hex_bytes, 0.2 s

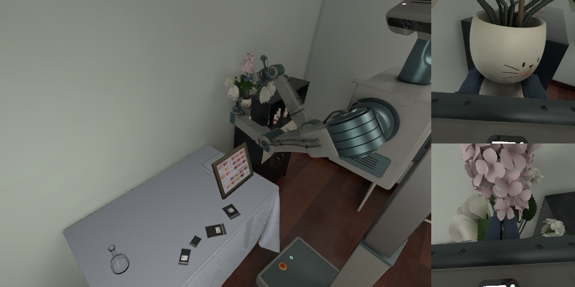R 190 450 1289, -62 43 65, 73 2 68, 3. L 197 641 1295, 37 16 91, 93 0 -38, 53. Camera 1715, 0 58 81, 100 0 0

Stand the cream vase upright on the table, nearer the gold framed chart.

800800800800800800D6B8008008008008008009BB
